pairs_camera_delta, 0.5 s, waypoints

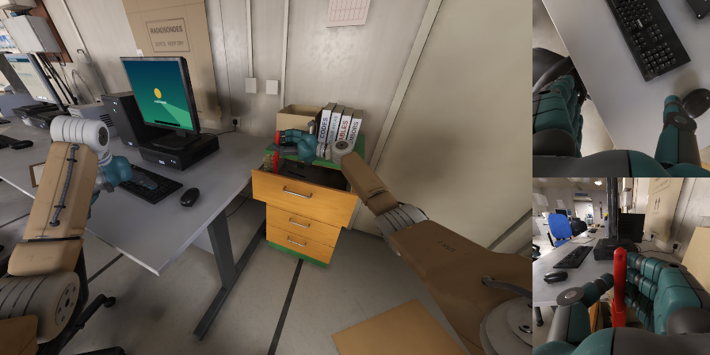R 57 -149 798, -86 -20 48, 51 -48 71, 16, tips 0 -25 179, 43 17 183, 14 17 183, -14 17 183, -43 17 183. L -495 51 598, -33 56 76, 79 -28 54, 156, tips 0 97 180, 43 -93 183, 14 -93 183, -14 -93 183, -43 -93 183. Head -20 33. Camera 514, 0 -83 -55

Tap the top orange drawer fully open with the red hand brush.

R: position x=-27 y=+30 z=-48 rotation rx=-0.3 ry=-1.9 rz=-1.4 grip=-15 thumb thumb_x=+0 thumb_y=+23 thumb_z=-10 index index_x=+0 index_y=-10 index_z=-3 middle middle_x=+0 middle_y=-11 middle_z=-4 ring ring_x=+0 ring_y=-11 ring_z=-4 little little_x=+0 little_y=-11 little_z=-4 | L: position x=-1 y=+0 z=-1 rotation rx=+0.0 ry=+0.0 rz=-0.1
